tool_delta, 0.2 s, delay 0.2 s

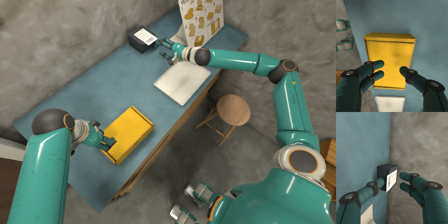R 22 562 600, -74 40 53, -38 -91 16, 30, tips 0 -24 145, 12 23 147, -12 23 146. L -166 560 151, 17 97 16, -75 2 66, 30, tips 0 24 145, 12 -23 147, -12 -23 146. Base. Camera 1552, 10 90 42, 99 -11 0

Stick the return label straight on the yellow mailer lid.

R490504510496494514501t500499500i500500500m500500500 L500500500500500500499t500500500i500500500m500500501 B500500500
